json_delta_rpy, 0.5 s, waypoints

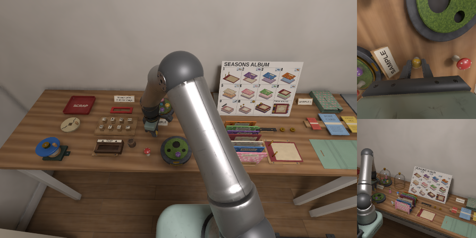R 503 271 33, 0 0 -100, -98 20 0, 27. Base. Head 0 52. Camera 8 150 767, 62 0 -78, 0 -100 0

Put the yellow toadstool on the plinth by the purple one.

{"arm": {"position": {"x": -4.9, "y": -5.8, "z": 27.2}, "rotation": {"roll": 0.0, "pitch": -0.1, "yaw": 0.5}, "grip": 0.15}, "base": {"forward": 0.0, "left": 0.1, "turn_left": 0.0}, "head": {"pan": -0.1, "tilt": 0.0}}
